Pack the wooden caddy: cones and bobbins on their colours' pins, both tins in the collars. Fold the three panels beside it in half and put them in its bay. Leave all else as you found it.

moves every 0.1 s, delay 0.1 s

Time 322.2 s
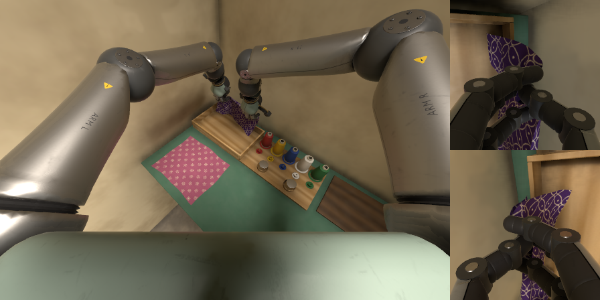C556 R536625386523590538437543435000t500499643i523489642m500512650r477490641e572529320 L499625419515588545566457561000t500502643i523508642m500488650r477508642e452543322 E500556

R500499499501500500500
hold
hold
R499502498 L499501498
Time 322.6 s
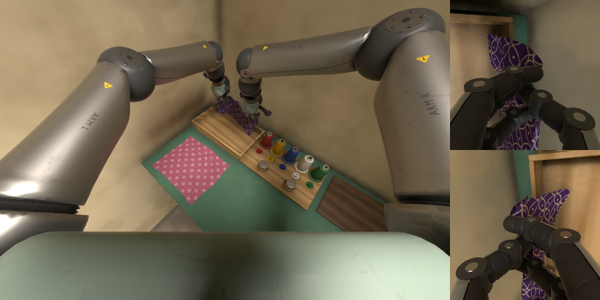C556 R536624386523589538437544435000t500499643i523489642m500512650r477490641e572529320 L500624419515588545566457561000t500502643i523508642m500488650r477508642e453542322 E500556

R499503498499500500500 L498502498
R498504497 L497503497500500501500
R498504496499500501500 L497505496499500501500
R497505495499500501500 L496505495499500501500
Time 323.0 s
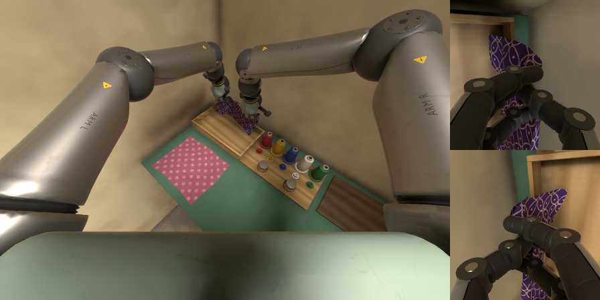C556 R535625386523590537437543435000t500499643i523489642m500512650r477490641e572529320 L499625418515588545567458561000t500502643i523508642m500488650r477508642e452542322 E500556

R496505495498500501500 L496505494499500502500
R495505494498500501500 L495504494499499501500
R495504493499500501500 L494504493498499500500
R494502493 L494503493
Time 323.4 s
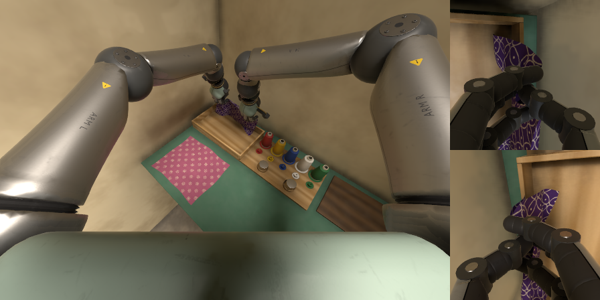C556 R534627384522591535437540434000t500499643i523489642m500512650r477490641e572531320 L497627416513589543567460562000t500502643i523508642m500488650r477509642e451543322 E500556

R494501493499500501500 L494502493499500501500
R494502492 L494502493499500501500
R495502492499500501500 L494502493
R496501493 L494502493499499500500
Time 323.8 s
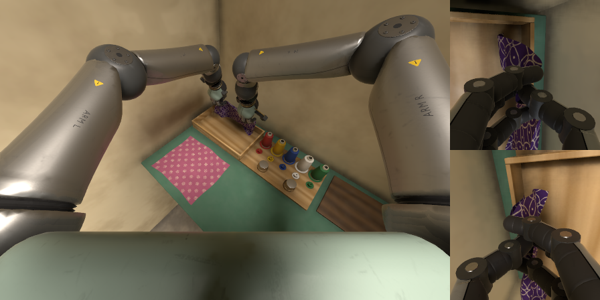C556 R531628381520592534436539434000t500499643i523489642m500512650r477490641e572531320 L495628414512590541567462563000t500502643i523508642m500488650r477509642e448542323 E500556

R496501494 L495502494
R497501496 L497501496499500500500
R498501497 L498501497
hold
